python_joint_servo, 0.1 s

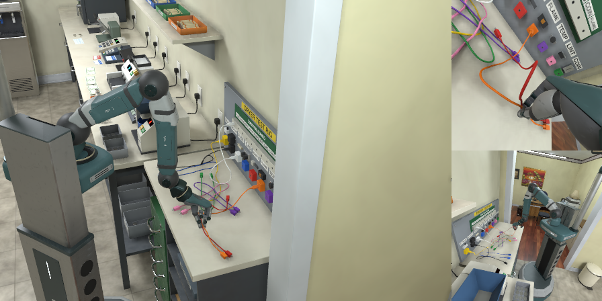R joints 65 53 128 -41 -21, 251 -397 864, -17 -16 -97, 67 -74 0, 0, tips 15 40 126, 16 55 126, 7 45 64. Torso joints 769. Base. Camera -946 -1194 2007, 75 44 -50, 50 -86 0
arm.servo_j([1.127, 0.931, 2.237, -0.708, -0.374])
arm.gripper.move(0.000)
arm.move_thumb(0.015, 0.040, 0.126)
arm.move_index(0.016, 0.055, 0.126)
arm.move_middle(0.007, 0.045, 0.064)
torso.move(0.769)
base.move(0.000, 0.000, 0.000)

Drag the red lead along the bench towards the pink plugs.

arm.servo_j([1.110, 0.985, 2.232, -0.757, -0.375])
arm.move_thumb(0.015, 0.053, 0.122)
arm.move_index(0.018, 0.041, 0.122)
